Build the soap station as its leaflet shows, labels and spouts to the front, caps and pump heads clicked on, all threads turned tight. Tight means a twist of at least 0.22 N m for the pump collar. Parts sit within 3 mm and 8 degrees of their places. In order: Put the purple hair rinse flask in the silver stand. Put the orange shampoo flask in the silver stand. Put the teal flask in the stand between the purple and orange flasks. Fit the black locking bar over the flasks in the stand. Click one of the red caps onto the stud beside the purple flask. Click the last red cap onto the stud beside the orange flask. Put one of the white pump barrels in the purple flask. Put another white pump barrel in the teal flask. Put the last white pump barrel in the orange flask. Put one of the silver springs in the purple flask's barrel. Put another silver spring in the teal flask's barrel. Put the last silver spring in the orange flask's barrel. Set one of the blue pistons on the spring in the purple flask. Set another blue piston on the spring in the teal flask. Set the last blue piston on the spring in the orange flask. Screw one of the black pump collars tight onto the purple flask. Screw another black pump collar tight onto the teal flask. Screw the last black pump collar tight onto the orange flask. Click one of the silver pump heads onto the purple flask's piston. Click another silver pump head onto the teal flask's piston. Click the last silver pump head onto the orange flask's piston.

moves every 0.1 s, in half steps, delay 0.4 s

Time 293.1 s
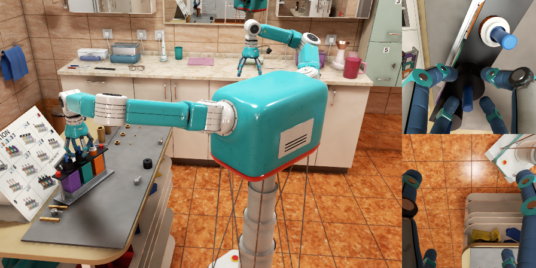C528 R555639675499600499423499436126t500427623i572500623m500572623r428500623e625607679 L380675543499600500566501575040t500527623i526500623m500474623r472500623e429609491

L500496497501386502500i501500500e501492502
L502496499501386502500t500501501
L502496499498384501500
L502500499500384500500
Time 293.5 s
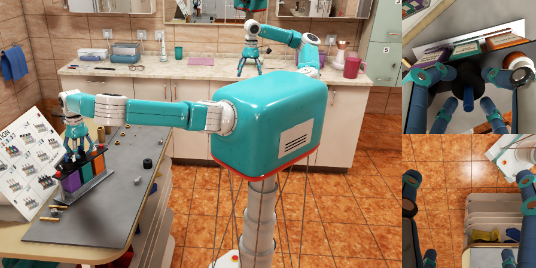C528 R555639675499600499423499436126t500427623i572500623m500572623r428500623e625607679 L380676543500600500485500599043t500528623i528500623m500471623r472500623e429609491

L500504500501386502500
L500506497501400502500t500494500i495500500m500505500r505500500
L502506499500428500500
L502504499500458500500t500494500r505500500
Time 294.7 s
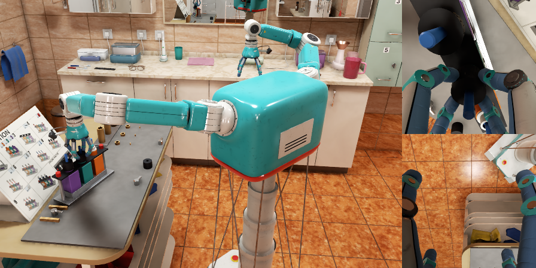C528 R556639675499600499423499436126t500427623i572500623m500572623r428500623e625607679 L380677543500600500402500519034t500523624i524500623m500476623r477500624e429608492

L502500499499610498500t500488495i483500493m500517493r516500493
L502500499499610498500t500486493i481500491m500519491r519500491
L500498497499610498500
L500498497502610499500t500484493i479500490m500521490r521500490
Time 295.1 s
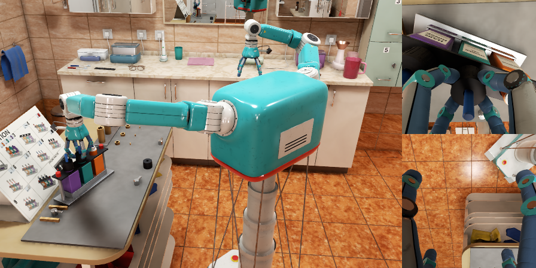C528 R556639675499600499423499436126t500427623i572500623m500572623r428500623e625607679 L380677543499600500448500586033t500522623i523500623m500476623r477500623e428609492

L502500499502610499500t500484492i478500489m500523489r522500489e500498500
L502500499499610498500
L502498499499610498500t500483492i477500488m500524488r523500488
L502498499499610498500
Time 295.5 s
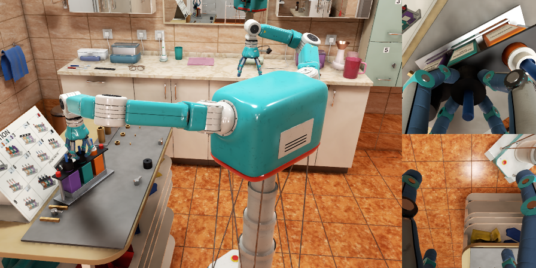C528 R555639675499600499423499436126t500427623i572500623m500572623r428500623e625607679 L380677543499600499528501596033t500522623i523500623m500476623r477500623e428610492

L502498499500610500500
L502498499500586500500
L502498499500544500500
L500498500500514500500
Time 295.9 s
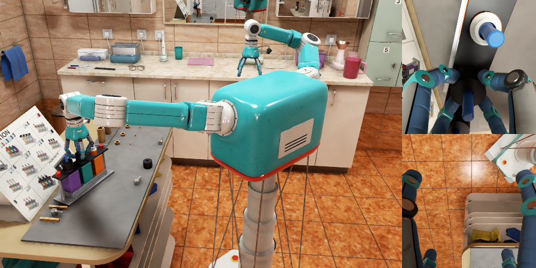C528 R555639675499600499423499436126t500427623i572500623m500572623r428500623e625607679 L380678543500600500589500545032t500522623i523500622m500476623r477500623e428610491

hold
hold
Lt500492497i487500495m500513495r512500495
Lt500499500i499500500m500501500r501500500
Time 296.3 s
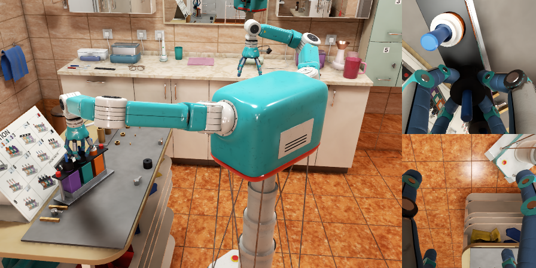C528 R556639675499600499423499436126t500427623i572500623m500572623r428500623e625607679 L380678543499600500600501499032t500522623i524500622m500476623r478500623e428611491

Lt500501500i501500500m500499500r499500500
Lt500502500i503500500m500497500r498500500
Lt500503500i504500500m500497500r497500500
Lt500506500i505500500m500495500r495500500
Lm500497500r495500500
L502498499i502500500
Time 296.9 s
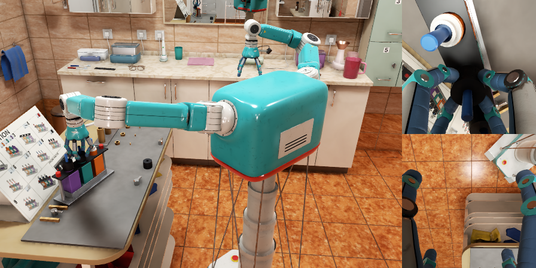C528 R556639675499600499423499436126t500427623i572500623m500572623r428500623e625607679 L380678543499600500600501498035t500523623i525500623m500474623r476500623e428611491

hold
hold
L502488499
L502472499
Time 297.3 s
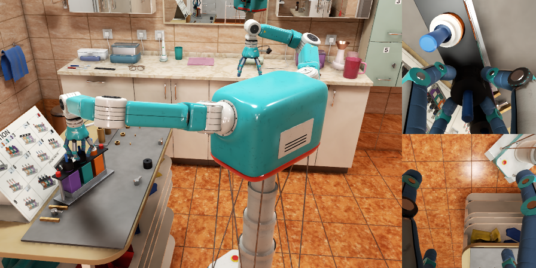C528 R555639675499600499423499436126t500427623i572500623m500572623r428500623e625607679 L380678543499600500600501497045t500529623i529500623m500470623r472500623e428611491

L502450499
L500426500
L504406502500494500500t500502500i502500500m500498500r498500500
L514394507499482498500e508468504
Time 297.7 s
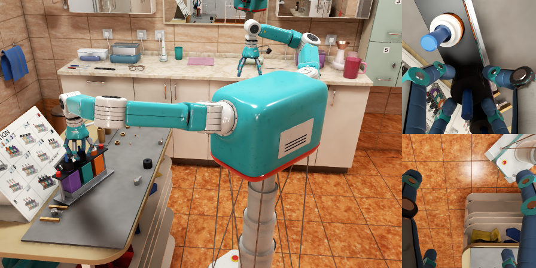C528 R555639675499600499423499436126t500427623i572500623m500572623r428500623e625607679 L380676543499600500600501497046t500530623i530500623m500470623r470500623e428611491

L532418517500458500500t500502500
L554470531500428500500
L569516540500408500500
L573546541500402500500
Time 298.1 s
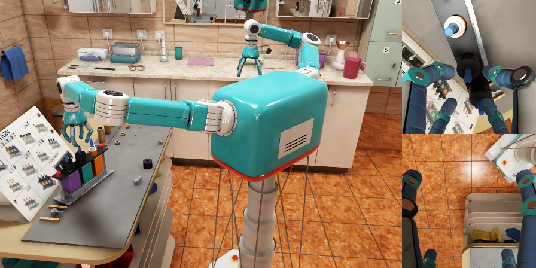C528 R555639675499600499423499436126t500427623i572500623m500572623r428500623e625607679 L381660543499600500600501501048t500531623i530500623m500469623r469500623e430607490

L573560541500400500500
L573564541501400502500
L571564540501402502500
L574564540502400499500e491506523
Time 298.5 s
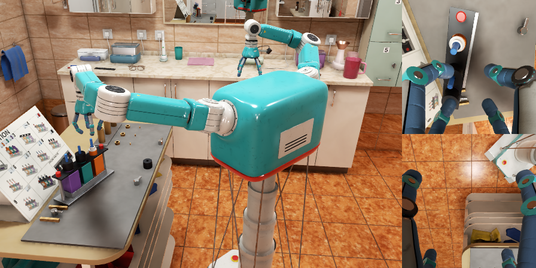C528 R555639675499600499423499436126t500427623i572500623m500572623r428500623e625607679 L393656551499600499585501553050t500532623i532500623m500468623r468500623e431603490

L573564541503400500500e488506533
L574562543501400502500
L573564541500400500500
L571564540500402500500
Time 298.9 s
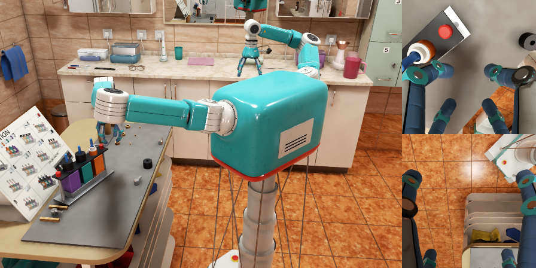C528 R555639675499600499423499436126t500427623i572500623m500572623r428500623e625607679 L409671560500600499527501596051t500532623i532500623m500468623r468500623e429606492

L571562540501402502500
L567560538501408502500e488524561
L557554531501422502500e492522556
L536546519500450500500
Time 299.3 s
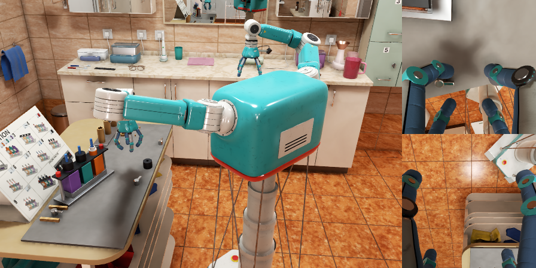C528 R555639675499600499423499436126t500427623i572500623m500572623r428500623e626607679 L424685570500600499454501589051t500532623i532500623m500468623r468500623e426608500

L515538506502480499500
L503520500
L500504497500498500500
L502498499
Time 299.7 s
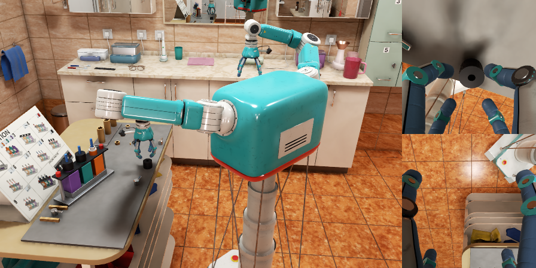C528 R556639675499600499423499436126t500427623i572500623m500572623r428500623e626607679 L437698577500600499411500546051t500532623i532500623m500468623r468500623e423614513

hold
hold
L500506500
L500516500
